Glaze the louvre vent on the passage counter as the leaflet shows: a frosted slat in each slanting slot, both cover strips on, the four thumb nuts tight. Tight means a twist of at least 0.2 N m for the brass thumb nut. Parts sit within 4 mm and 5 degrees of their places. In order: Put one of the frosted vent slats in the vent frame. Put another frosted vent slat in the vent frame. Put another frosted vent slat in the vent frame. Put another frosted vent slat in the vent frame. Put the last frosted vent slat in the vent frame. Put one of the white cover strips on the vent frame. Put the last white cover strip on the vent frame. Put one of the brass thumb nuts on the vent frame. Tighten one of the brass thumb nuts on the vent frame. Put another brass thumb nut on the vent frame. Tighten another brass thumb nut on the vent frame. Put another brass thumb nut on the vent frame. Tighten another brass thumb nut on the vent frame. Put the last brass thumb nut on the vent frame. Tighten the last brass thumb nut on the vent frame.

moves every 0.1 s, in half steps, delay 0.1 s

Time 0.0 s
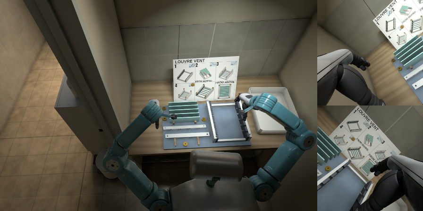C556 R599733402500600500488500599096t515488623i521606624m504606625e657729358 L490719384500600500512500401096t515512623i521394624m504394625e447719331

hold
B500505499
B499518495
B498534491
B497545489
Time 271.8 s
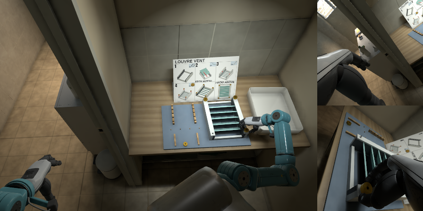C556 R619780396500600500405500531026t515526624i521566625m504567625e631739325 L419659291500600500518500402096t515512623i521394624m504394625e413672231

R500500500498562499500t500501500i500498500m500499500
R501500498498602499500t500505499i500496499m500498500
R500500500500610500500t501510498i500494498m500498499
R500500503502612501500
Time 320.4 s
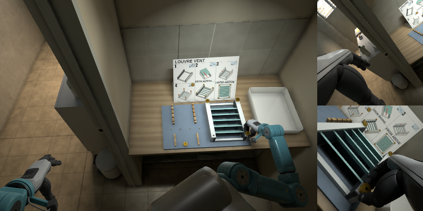C556 R620780392500600500478500598020t515528625i521564626m504561626e630742298 L419660291500600500518500402096t515512623i521394624m504394625e413672231

R500500500500506500500e494510498
R499500502500544500500i498477490m501487494e473544496
R499500502500586500500e461562504
R499500502500606500500t507535484
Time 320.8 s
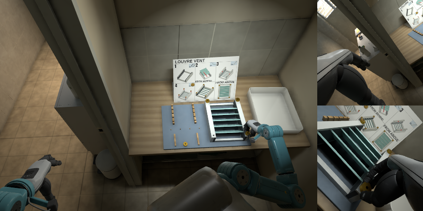C556 R620781391500600500499500600016t512531624i524562625m504562625e626749297 L419659291500600500518500402096t515512623i521394624m504394625e413672231

R502500501498612499500
R502500501498612499500t514534485m500486494e473538567
R502498501501606498500t513526490i496484494m500489496
R500498500501568498500t506508498i498495498m500497499
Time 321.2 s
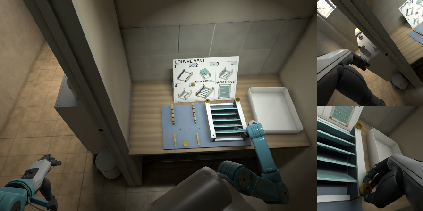C556 R620781391499600500564501577013t505533623i525561624m504561625e621756305 L419659291500600500518500402096t515512623i521394624m504394625e413672231

R500498500t503498500i500501500m501502500
R499498502498504499500t503497501i501501500m501504501
R499498502t502498501i501501500m500504501
Rt502498500i500502500m500504500
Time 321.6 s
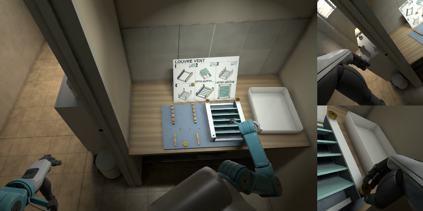C556 R620780391500600501584500554018t506530623i525563625m504562625e618759312 L419659291500600500518500402096t515512623i521394624m504394625e413672231

Rt503494500i500506500m500506500
Rt507491501i498509501m500507500
Rt507492501i498506500
Rt506497501i497503500
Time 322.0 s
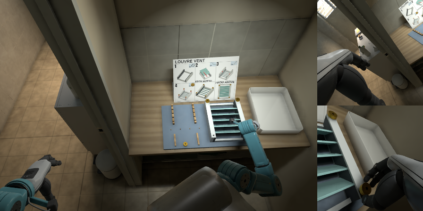C556 R620780391500600500584500554031t510523624i524570625m504569625e618759312 L419660291500600500518500402096t515512623i521394624m504394625e413672231

hold
Rm500501500
hold
hold
R500502500499454502500
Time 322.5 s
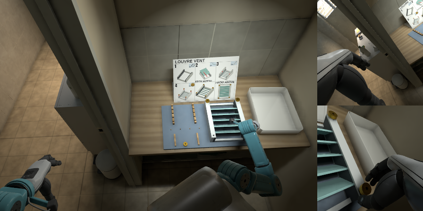C556 R620780391500600500584500554035t515522624i521571625m504571625e618759312 L419660291500600500518500402096t515512623i521394624m504394625e413672231

R500502500499410502500e533464428
R500500497500390500500
R498498499502388501500t501502500i500499500m500499500
R500500500502388501500t501504500i500498500m500498500
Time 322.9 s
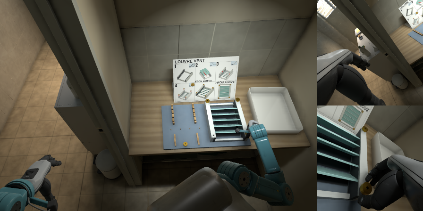C556 R620781391500600498536501593035t515522624i521571625m504572625e624753302 L419659291500600500518500402096t515512623i521394624m504394625e413672231

R502498501503398502500t500501500i500499500m500499500
R503496502503436502500t500504499i500498500m500498499
R502498501503474502500t500499500i500500501m499500500
R500500500m499500500
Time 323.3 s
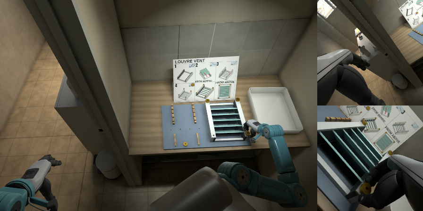C556 R620780392500600500478500598029t515525624i521569625m504570625e630742298 L419659291500600500518500402096t515512623i521394624m504394625e413672231

R500500500500500500500i500501500m500501500
hold
Re497506500
Re492516501
Rt500505500i500495500m500496500
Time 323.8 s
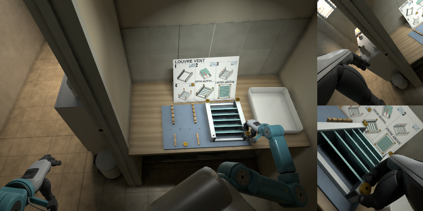C556 R620780392500600500478500597032t515524624i521570625m504570625e630743298 L419660291500600500518500402096t515512623i521394624m504394625e413672231

hold
R501500498m500496500
Rt500499500i500495500m500496500
Ri500495500m500496500
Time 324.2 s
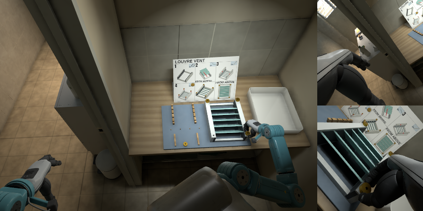C556 R620780391500600500478500597024t515527624i521566625m504566625e629744298 L419659291500600500518500402096t515512623i521394624m504394625e413672231

Ri499500500m500496500
Ri500501500m500496500
Rm500496501
Rm500496500
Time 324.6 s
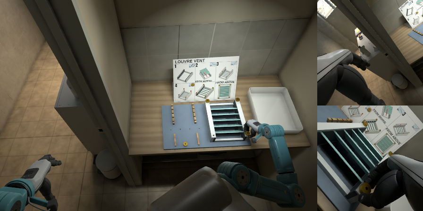C556 R620780392500600500478500597023t515526624i521565626m504562625e629744298 L419660291500600500518500402096t515512623i521394624m504394625e413672231

Rt500508499i500494499m500499499
Rt502522494i499485496m500495497
Rt503532488i499479492m501491495
R500500500500524500500t503525491i499483493m501492496
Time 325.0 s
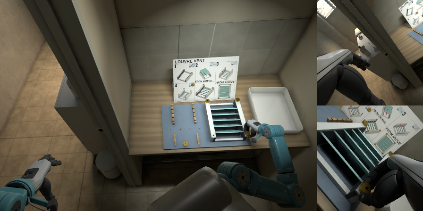C556 R620780392500600500478500597018t515529624i521563626m504561625e629744298 L419660291500600500518500402096t515512623i521394624m504394625e413672231

R500502500498568499500t502525491i499482493m501491496
R500502500498598499500t503527490i498481493m500490496e470548508
R500500500500610500500
R503500500500612500500t510526490m500488495
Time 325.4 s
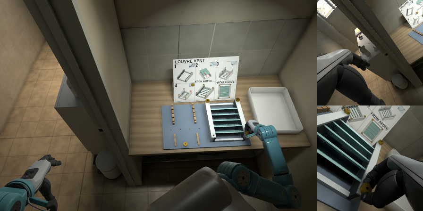C556 R620781392500600499518501598017t510530624i523561625m505562625e626749298 L419660291500600500518500402096t515512623i521394624m504394625e413672231

R504500498500614500500t514529488i497481492m501486494
R498498499501588498500t508515497i498490497m500494498
R495498504501544498500t500498501i501499500m500505502
Rt500496501i501500500m499509503
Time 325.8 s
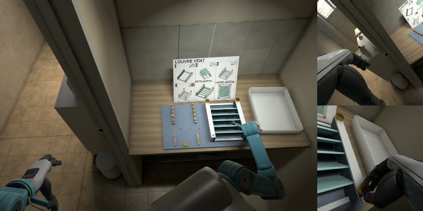C556 R621781391500600500583500556009t507534622i521562625m504554622e618759311 L419659291500600500518500402096t515512623i521394624m504394625e413672232

R497498505t500495500i501501499m500509502
Rt502496500i500501499m500506501
Rt502496500i501502499m500504500
Rt505492501i500508500m500508500
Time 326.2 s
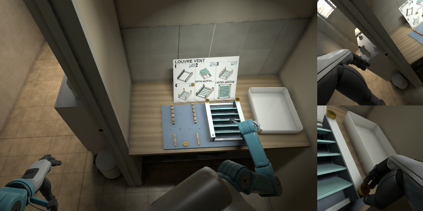C556 R620780391500600500584500554020t506529623i523564625m504563625e618759312 L419659291500600500518500402096t515512623i521394624m504394625e413672231

Rt506494501i499508500
Rt506496501i498506501
hold
Rt503500500
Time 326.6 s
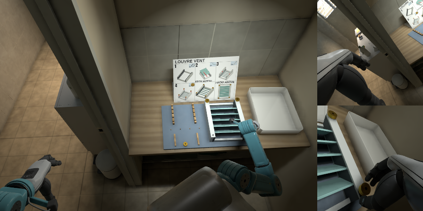C556 R620780392500600500584500554034t512522624i522571625m504571625e618759312 L419659291500600500518500402096t515512623i521394624m504394625e413672231

hold
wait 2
R494478498
R482458497500498500500
R452462496500492500500
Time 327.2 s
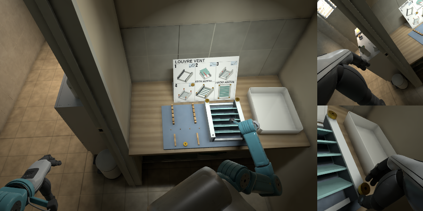C556 R620779391500600500584500554034t515522624i521572626m504571625e619759313 L419660291500600500518500402096t515512623i521394624m504394625e413672231

R421478491500488500500
R398488492500484500500e510482534
R388494493500482500500e543438550
R386500489499482502500e556404571
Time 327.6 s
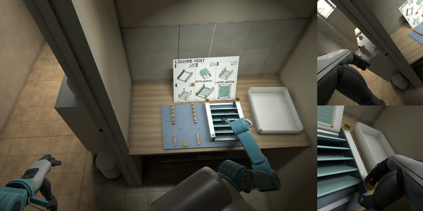C556 R602773390500600501578499562034t515522624i521572626m504571625e622753322 L419660291500600500518500402096t515512623i521394624m504394625e413672231

R384502487498482503500e538396595
R383502486496482502500e509402616
R383502486497482500500e482412627
R393500489499482502500e462404625
